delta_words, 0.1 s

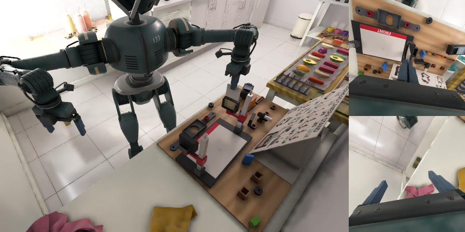R -385 527 446, 0 100 -1, 99 0 -12, 110. L 258 504 677, 4 100 -3, 68 -1 73, 2. Base. Camera 1544, 0 71 70, 100 0 0

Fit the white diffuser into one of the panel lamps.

R away 1 L left 1 down 4 near 1 tipaway 0 open 3 B500500500
